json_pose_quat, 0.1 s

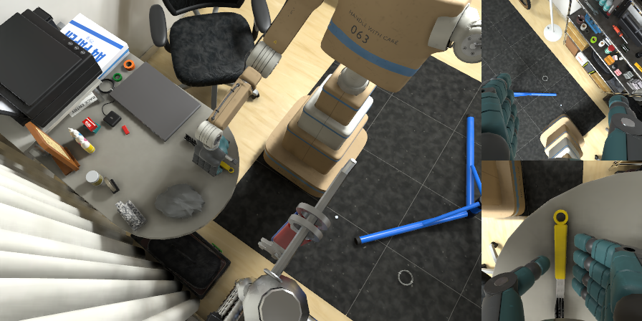R 614 -268 38, -5 1 -100, 100 0 -5, 38, tips 0 -34 180, 43 31 183, 14 31 183, -14 31 183, -43 31 183. L 368 602 732, 29 30 -91, 80 -60 6, 156, tips 0 97 180, 43 -93 183, 14 -93 183, -14 -93 183, -43 -93 183. Camera 948 82 1350, -28 -19 -94, -60 80 2
{"right": {"position": [0.614, -0.268, 0.038], "rotation": [0.020, -0.707, -0.707, 0.017], "gripper": 0.038, "thumb": [0.000, -0.034, 0.180], "index": [0.043, 0.031, 0.183], "middle": [0.014, 0.031, 0.183], "ring": [-0.014, 0.031, 0.183], "little": [-0.043, 0.031, 0.183]}, "left": {"position": [0.368, 0.602, 0.732], "rotation": [0.069, -0.872, -0.442, -0.199], "gripper": 0.156, "thumb": [0.000, 0.097, 0.180], "index": [0.043, -0.093, 0.183], "middle": [0.014, -0.093, 0.183], "ring": [-0.014, -0.093, 0.183], "little": [-0.043, -0.093, 0.183]}}

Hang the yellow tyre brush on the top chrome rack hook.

{"right": {"position": [0.615, -0.267, 0.033], "rotation": [0.020, -0.707, -0.707, 0.016]}}
